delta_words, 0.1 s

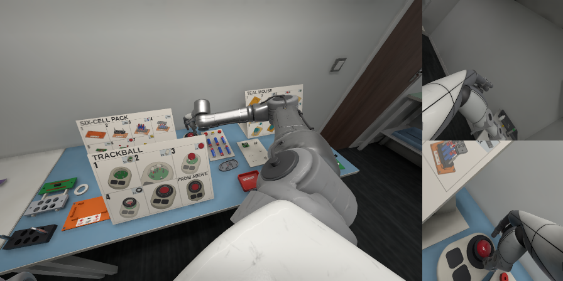R -123 552 665, 0 100 3, -64 -2 77, 32, tips 13 18 134, 17 84 136, 7 47 79, -11 43 70. L -579 125 -99, -94 9 33, 34 0 94, 104, tips 9 10 133, 25 -112 135, 6 -113 135, -11 -113 131. Base. Head -46 43. Camera 638, 0 69 72, 100 0 0

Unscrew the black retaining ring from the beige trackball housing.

R left 6 down 7 away 2 tipnear 1 cw 6 open 12t499492500i500508500m500500501r500500501 L right 0 tipaway 0t500500500 B500500500 E501500
